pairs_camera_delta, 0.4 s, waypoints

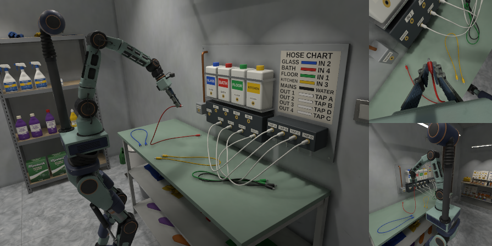R -44 -122 1605, 54 82 18, -19 32 -93, 14. Base. Camera 700, -6 -95 -32

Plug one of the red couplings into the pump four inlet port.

position x=+0 y=+0 z=+0 rotation rx=+0.1 ry=-0.1 rz=+0.1 grip=-7 | base forward=-1 left=-47 turn_left=+0.0
